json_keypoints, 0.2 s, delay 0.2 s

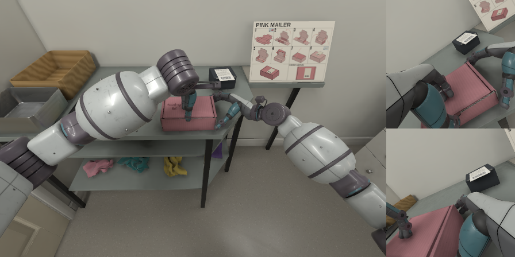R 807 -84 35, -3 89 -45, 100 4 2, 119, tips 20 -34 140, 30 148 140, 7 145 146. L 745 19 93, 1 0 -100, -100 -3 -1, 45, tips 21 -25 153, 30 -91 154, 6 -91 155. Base. Head 0 46. Camera 230 0 526, 70 0 -72, 0 -100 0
{"right": {"points": [810.5, -191.0, 89.6, 738.0, -86.8, 34.0, 876.9, -81.5, 36.5], "thumb": [20.1, -33.8, 140.4], "index": [30.3, 148.2, 140.4], "middle": [6.5, 145.0, 146.1]}, "left": {"points": [743.6, 18.4, 213.2, 712.8, 17.8, 92.7, 777.5, 19.4, 93.6], "thumb": [21.2, -25.4, 153.3], "index": [29.6, -90.5, 154.5], "middle": [5.6, -90.7, 154.5]}, "base": [0.0, 0.0, 0.000], "head": [-0.001, 0.799]}

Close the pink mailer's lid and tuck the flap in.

{"right": {"points": [812.6, -228.9, 97.1, 740.0, -124.7, 41.5, 878.9, -119.3, 43.9], "thumb": [21.6, -35.8, 139.5], "index": [30.3, 149.4, 139.5], "middle": [6.0, 150.1, 140.8]}, "left": {"points": [762.0, 18.9, 206.7, 712.4, 17.4, 92.8, 775.9, 19.0, 83.3], "thumb": [21.5, -25.5, 152.9], "index": [29.6, -90.0, 154.4], "middle": [6.1, -90.4, 154.0]}, "base": [0.0, 0.1, 0.000], "head": [0.001, 0.797]}
